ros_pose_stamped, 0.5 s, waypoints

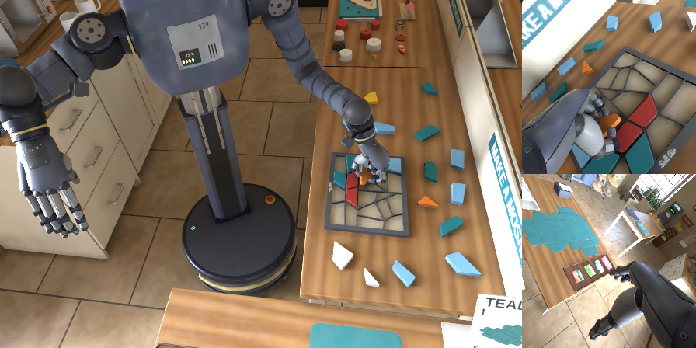R 482 -337 405, 0 0 -100, 100 0 0, 96, tips 15 -12 123, 21 106 124, 4 106 125, -13 107 122, -28 104 102. L 411 348 25, -8 -25 -96, -76 -61 22, 12, tips 17 -27 107, 18 -64 108, 6 -45 63, -10 -43 56, -22 -42 51. Base. Camera 1034 -128 978, -62 17 -76, 36 93 -9
right_pose: {position: {x: 0.4817, y: -0.3371, z: 0.4049}, orientation: {x: -0.707, y: -0.707, z: 0.000, w: 0.000}}
right_gripper: {position: 0.0960}
right_thumb: {thumb_x: 0.0150, thumb_y: -0.0120, thumb_z: 0.1231}
right_index: {index_x: 0.0211, index_y: 0.1056, index_z: 0.1242}
right_middle: {middle_x: 0.0040, middle_y: 0.1063, middle_z: 0.1253}
right_ring: {ring_x: -0.0125, ring_y: 0.1067, ring_z: 0.1216}
right_little: {little_x: -0.0282, little_y: 0.1044, little_z: 0.1022}
left_pose: {position: {x: 0.4110, y: 0.3479, z: 0.0251}, orientation: {x: 0.898, y: -0.418, z: 0.018, w: 0.133}}
left_gripper: {position: 0.0123}
left_thumb: {thumb_x: 0.0171, thumb_y: -0.0273, thumb_z: 0.1072}
left_index: {index_x: 0.0175, index_y: -0.0638, index_z: 0.1083}
left_middle: {middle_x: 0.0064, middle_y: -0.0453, middle_z: 0.0630}
left_ring: {ring_x: -0.0099, ring_y: -0.0430, ring_z: 0.0559}
left_little: {little_x: -0.0218, little_y: -0.0418, little_z: 0.0511}
base: {forward: 0.0000, left: 0.0000, turn_left: 0.000}

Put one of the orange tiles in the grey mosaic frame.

right_pose: {position: {x: 0.4814, y: -0.3368, z: 0.4052}, orientation: {x: -0.707, y: -0.707, z: 0.000, w: 0.000}}
left_pose: {position: {x: 0.4102, y: 0.3468, z: 0.0128}, orientation: {x: 0.895, y: -0.407, z: 0.050, w: 0.172}}
left_gripper: {position: 0.0000}
left_thumb: {thumb_x: 0.0170, thumb_y: -0.0324, thumb_z: 0.1047}
left_index: {index_x: 0.0186, index_y: -0.0564, index_z: 0.1049}
left_middle: {middle_x: 0.0064, middle_y: -0.0439, middle_z: 0.0636}
left_ring: {ring_x: -0.0102, ring_y: -0.0424, ring_z: 0.0561}
left_little: {little_x: -0.0213, little_y: -0.0414, little_z: 0.0511}
base: {forward: 0.0002, left: 0.0000, turn_left: 0.000}
